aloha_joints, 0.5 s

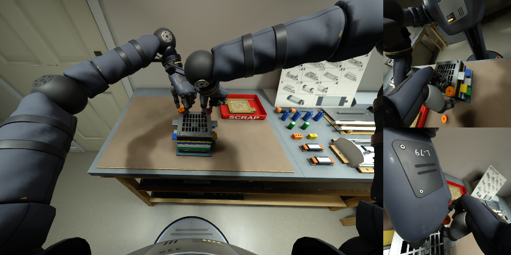R joints 126 18 -114 109 86 -86 118, 504 -64 149, 0 0 -100, 85 -53 0, 21, tips 15 22 124, 15 72 125, 7 43 74, -10 41 64, -21 38 58. L joints 96 18 -83 68 129 -100 -86, 508 36 151, 0 1 -100, 80 60 0, 22, tips 16 -21 124, 15 -73 125, 6 -44 71, -10 -41 65, -22 -40 58. Torso joints 616. Base. Head 0 48. Camera 130 0 465, 67 0 -74, 0 -100 0
[1.671, 0.310, -1.444, 1.178, 2.251, -1.749, -1.499, 0.23, 0.016, -0.021, 0.124, 0.015, -0.073, 0.125, 0.006, -0.044, 0.071, -0.010, -0.041, 0.065, -0.022, -0.040, 0.058, 2.204, 0.307, -1.981, 1.906, 1.507, -1.509, 2.063, 0.22, 0.015, 0.022, 0.124, 0.015, 0.072, 0.125, 0.007, 0.043, 0.074, -0.010, 0.041, 0.064, -0.021, 0.038, 0.058, 0.616, 0.000, 0.000, 0.000, -0.002, 0.837]

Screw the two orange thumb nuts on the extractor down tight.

[1.774, 0.628, -1.570, 1.688, 2.007, -1.075, -0.443, 0.23, 0.015, -0.021, 0.124, 0.015, -0.073, 0.125, 0.006, -0.044, 0.074, -0.010, -0.041, 0.065, -0.021, -0.040, 0.059, 2.128, 0.659, -1.928, 2.030, 1.428, -0.969, 0.989, 0.22, 0.015, 0.022, 0.124, 0.015, 0.071, 0.125, 0.007, 0.043, 0.074, -0.010, 0.040, 0.065, -0.021, 0.039, 0.059, 0.616, 0.000, 0.000, 0.000, -0.003, 0.837]
